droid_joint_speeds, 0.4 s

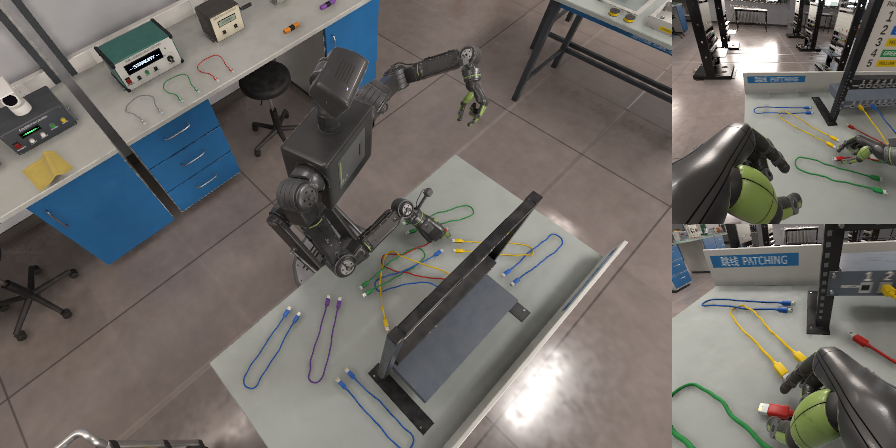R joints 26 6 -70 99 -18 -74 114, 433 117 26, 28 57 -78, 90 -44 0, 17, tips 14 27 124, 15 73 126, 7 45 63, -10 43 56, -22 42 51. L joints -20 63 51 103 111 -89 7, 334 421 287, -11 -63 -77, -99 17 1, 14, tips 15 -27 125, 15 -67 126, 6 -44 74, -10 -40 66, -22 -39 59. Torso joints 451. Base. Camera 508 -659 1322, -30 40 -87, 85 52 -6

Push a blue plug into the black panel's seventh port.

[0.07, 0.15, 0.11, 0.59, 0.19, -0.44, -0.21, 0.86, 0.001, -0.002, 0.001, 0.001, -0.016, -0.003, 0.000, -0.005, 0.022, 0.000, -0.006, 0.014, -0.001, -0.005, 0.009, 0.00, 0.00, 0.00, -0.01, 0.00, 0.00, 0.00, 0.86, 0.000, 0.000, 0.000, 0.000, 0.000, 0.000, 0.000, 0.000, 0.000, 0.000, 0.000, 0.000, 0.000, 0.000, 0.000, 0.000, 0.000, 0.000, 0.000]
